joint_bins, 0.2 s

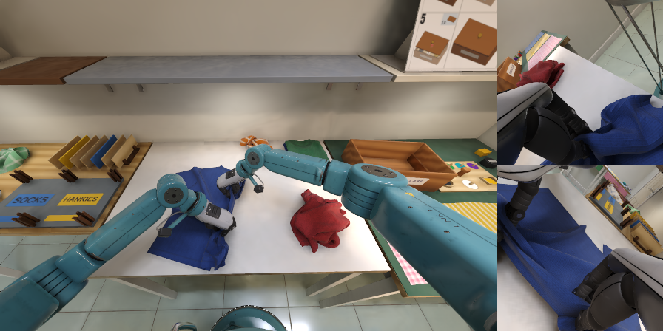R joints 75 8 -87 63 92 -49 -40, 517 63 807, 0 -1 -100, 6 100 -1, 0, tips -4 32 123, 20 42 122, 2 48 126. L joints 35 31 -44 112 68 -79 -44, 375 76 816, 1 0 -100, 11 99 0, 0, tips 6 -35 124, 21 -47 125, 1 -53 127. Torso joints 285. Base. Head -1 46. Camera 162 -3 1340, 69 -1 -72, -2 -100 0

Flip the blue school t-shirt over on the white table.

128 128 128 129 127 128 129 0 128 128 128 128 128 128 128 128 128 127 129 128 129 128 128 128 0 128 128 128 128 128 128 128 128 128 128 128 128 128 128 128
